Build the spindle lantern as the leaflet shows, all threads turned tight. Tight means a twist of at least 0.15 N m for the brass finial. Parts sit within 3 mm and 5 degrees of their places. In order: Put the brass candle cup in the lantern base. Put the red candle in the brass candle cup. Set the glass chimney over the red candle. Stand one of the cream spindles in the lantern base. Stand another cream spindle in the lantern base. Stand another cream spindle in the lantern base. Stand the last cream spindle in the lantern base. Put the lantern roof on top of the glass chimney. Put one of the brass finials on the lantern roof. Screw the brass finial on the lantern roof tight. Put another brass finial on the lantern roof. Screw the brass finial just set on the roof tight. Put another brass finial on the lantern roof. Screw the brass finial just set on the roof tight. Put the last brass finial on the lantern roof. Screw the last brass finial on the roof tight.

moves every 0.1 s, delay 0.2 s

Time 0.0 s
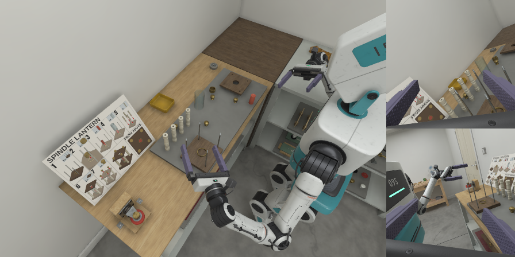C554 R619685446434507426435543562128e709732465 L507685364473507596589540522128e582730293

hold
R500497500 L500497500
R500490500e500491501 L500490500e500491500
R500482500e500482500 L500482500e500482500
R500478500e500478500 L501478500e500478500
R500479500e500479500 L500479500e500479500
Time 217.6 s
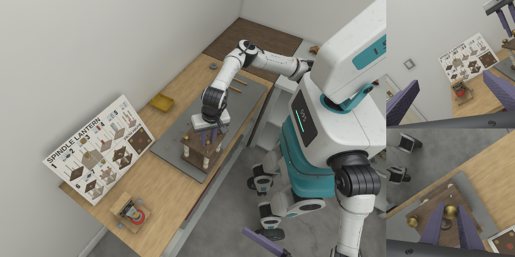C554 R516696372500600501404500472026e549635439 L530674276417507555553540575128e633718271

hold
hold
hold
R500502498
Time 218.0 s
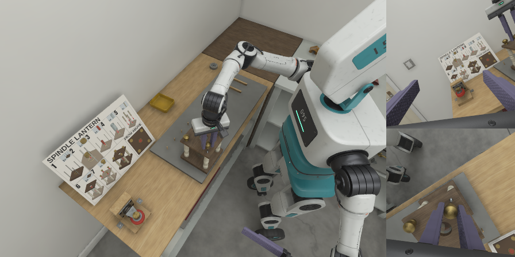C554 R516698372500600500404500472026e549636440 L530674276417507555553540575128e633718272

R501503496
R502505494
R502507494
R501508497
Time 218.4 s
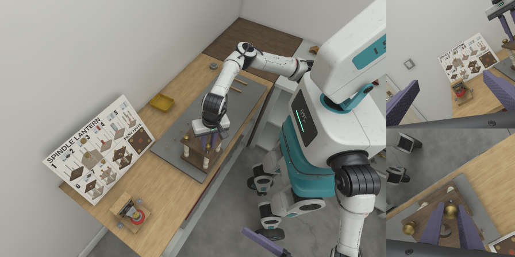C554 R517700371500600500404500473026e549636438 L530674276417507555553540575128e633718272

R500507499
R500507500
R500507500
R500506500
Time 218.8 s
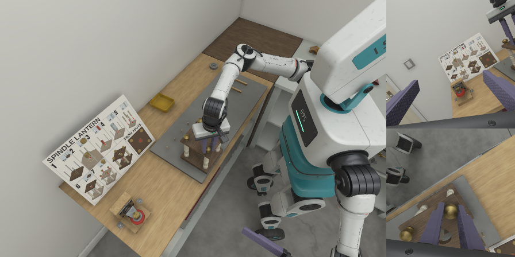C554 R517703370500600500404500472026e548638438 L530674276417507555553540575128e633718272

R500504500
hold
hold
R500501499500522500500
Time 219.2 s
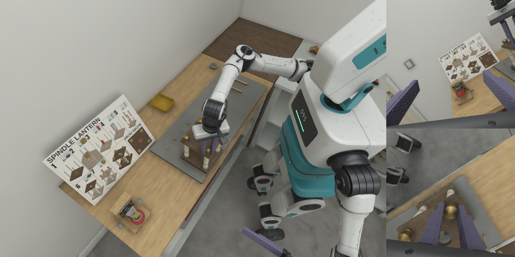C554 R517705370500600500404500473026e548639438 L530674276417507555553540575128e633718272

R500502499500544500500
R500502499500550500500
R500502499500551500500
R500502499499552500500
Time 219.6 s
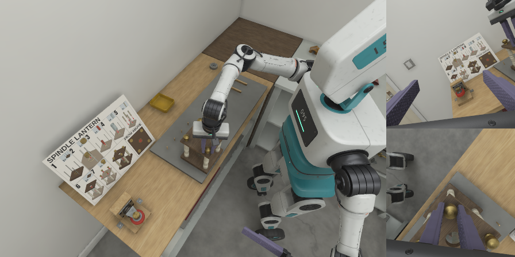C554 R517705370500600500403500524026e549637438 L530674276417507555553540575128e633718272

R500502499500552500500e503492500
R500502499500551500500
R500502499500551500500
R500502499500552500500
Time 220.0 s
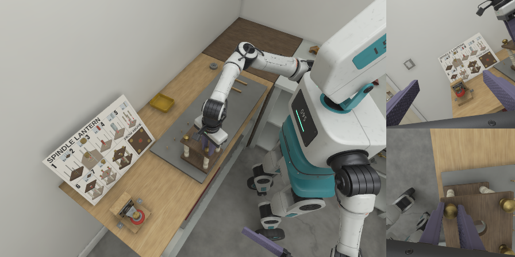C554 R517705370500600500449500586026e550634437 L530674276417507555553540575128e633718272

R500502499500552500500
R500502499500551500500
R500502499500551500500
R500502499500552500500
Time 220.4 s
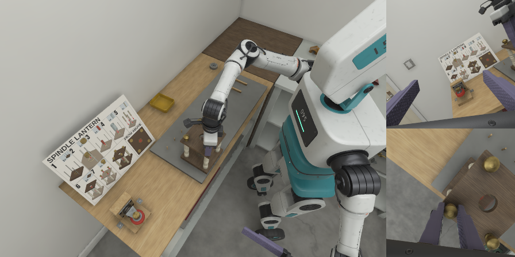C554 R517705370500600500525500597026e550632437 L530674276417507555553540575128e633718272

R501502499500552500500
R501502499500551500500e505489496
R501502499500551500500
R500502499500552500500
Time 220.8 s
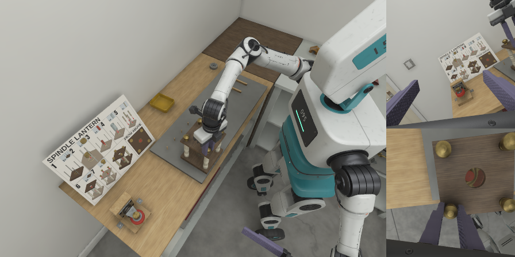C554 R517705370500600500586500551026e552628436 L530674276417507555553540575128e633718272

R500502499500548500512
R500502499500529500500
R500502499500510500500
hold
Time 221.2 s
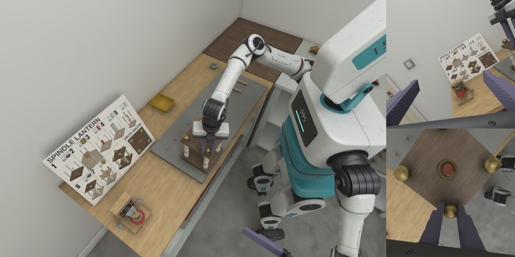C554 R517705370500600500599500489026e554624434 L530674276417507555553540575128e633718271

hold
hold
R501500501500496500500
R500500500500477500500
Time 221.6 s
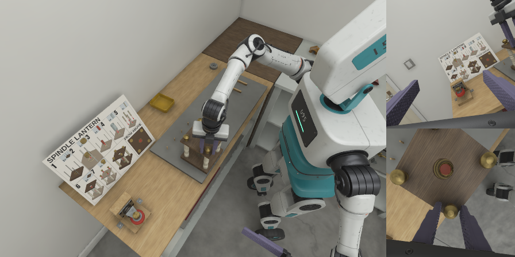C554 R517705370500600500599500487038e554624434 L530674276417507555553540575128e633718271

R500500500500457500500
R500500500500448500500
R500500501500447500500
R499500500500447500500
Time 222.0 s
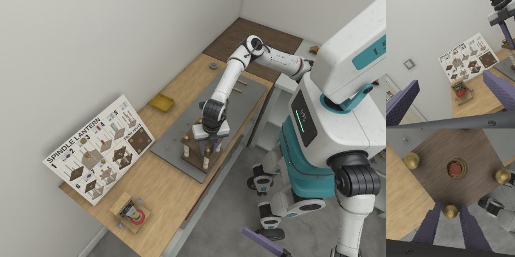C554 R517705370500600500591500541038e552627435 L530674276417507555553540575128e633718271

R500500500500446500500
R500500500500446500500
R500500500500447500500
R500500500500447500500
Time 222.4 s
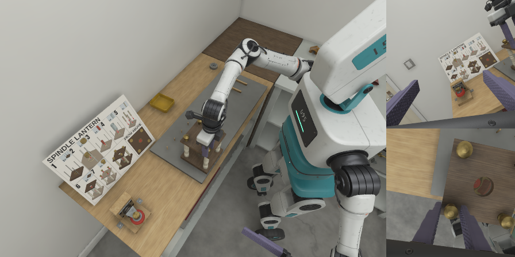C554 R517705370500600500532500595038e551632437 L530674276417507555553540575128e633718271

R500500500500446500500
R500500500500446500500
R500501500500447500500e499504502
R500500500500447500500
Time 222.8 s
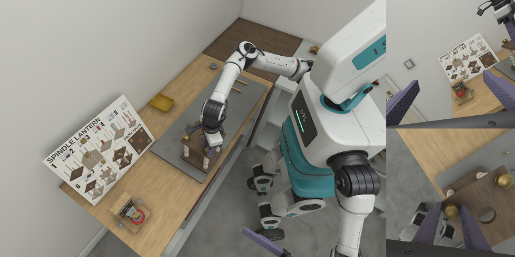C554 R517705370500600500453500588038e549635437 L530674276417507555553540575128e633718271

R500500500500446500500
R500500500500446500500
R500500500500447500500
R500500500500447500500
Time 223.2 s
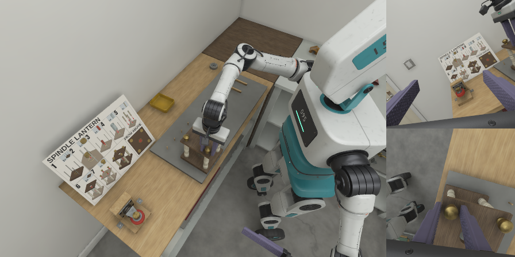C554 R517705370500600500403500525038e549638438 L530674276417507555553540575128e633718272

R500501500500446500500
R500500500500446499500
R500500500500447500500
R500500500500447500500
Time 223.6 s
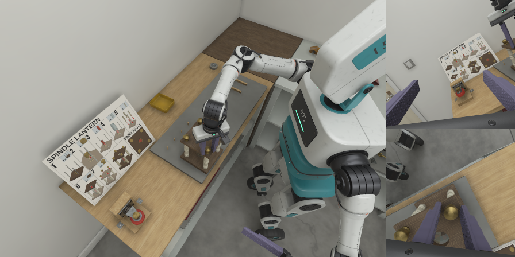C554 R517705370500600500415500447038e548640438 L530674276417507555553540575128e633718271

R500500500500446500500
R500500500500446500500
R500500500500447500500
R500500500501447500500e500501498
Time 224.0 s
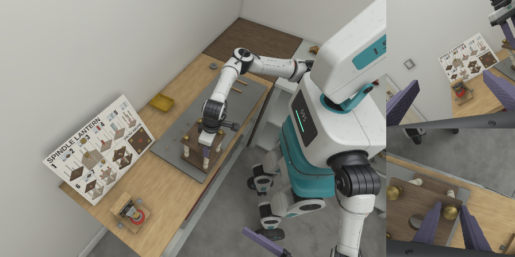C554 R517705370500600500481500402038e547643439 L530674276417507555553540575128e633718271

R500500500501446500500
R500500500500446500500
R500501500500450500500
R500500500500469500500
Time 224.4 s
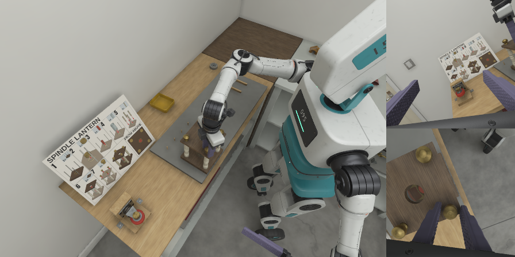C554 R517705370500600500559500419038e547644438 L530674276417507555553540575128e633718271

hold
hold
R500500500500500500480
hold
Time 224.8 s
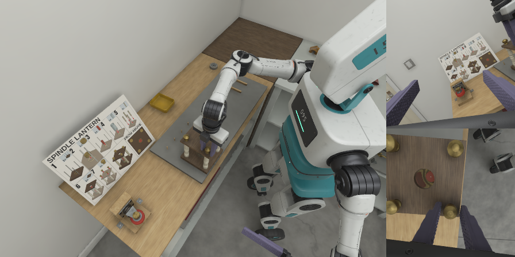C554 R517705370500600500579500439038e547645438 L530674276417507555553540575128e633718271

hold
hold
hold
hold
R500500500500504500500
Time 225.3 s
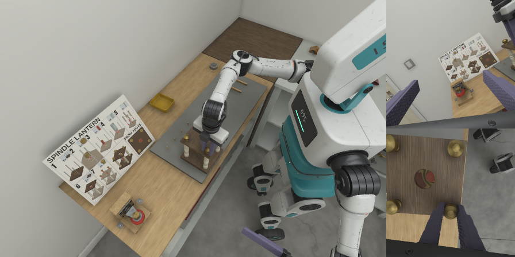C554 R517705370500600500579500439026e547645438 L530674276417507555553540575128e633718271

R500500500500523500500
R500501500500543500500
R500501500500552500500
R500501500500554500500
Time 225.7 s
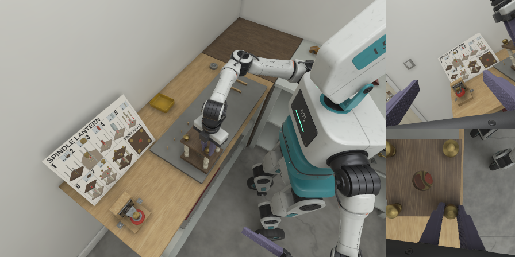C554 R517705370500600500562500421026e547644438 L530674276417507555553540575128e633718271

R500501500500554500500e501494500
R501501500500553500500
R501501500500553500500
R501501500500554500500
